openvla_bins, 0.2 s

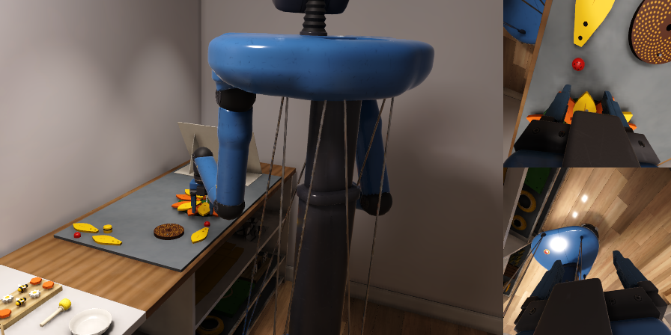R 266 223 1749, -4 95 32, 92 -10 39, 94. L -195 169 1735, -3 95 32, -100 -6 7, 60. Base. Camera 1527, 4 -95 -32

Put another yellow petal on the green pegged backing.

128 128 128 128 128 128 255 127 144 88 128 146 134 190 128 128 128
